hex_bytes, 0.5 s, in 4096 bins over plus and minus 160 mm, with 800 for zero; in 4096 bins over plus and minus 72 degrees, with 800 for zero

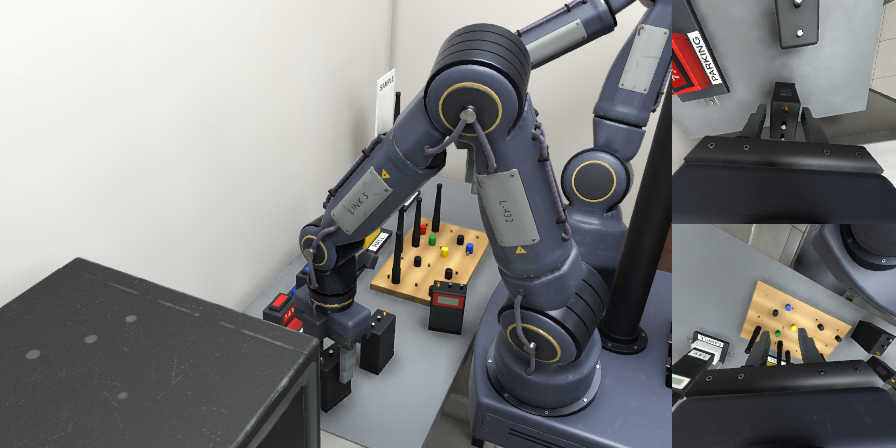R 272 590 1134, 0 100 0, 7 0 -100, 40. L -3 693 736, 0 100 0, 73 0 -68, 50. Base. Camera 763, 0 52 86, 100 -1 0

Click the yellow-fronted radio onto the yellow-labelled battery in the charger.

800800800800800800A3E7FF7FE7F9800800800FFF800800800
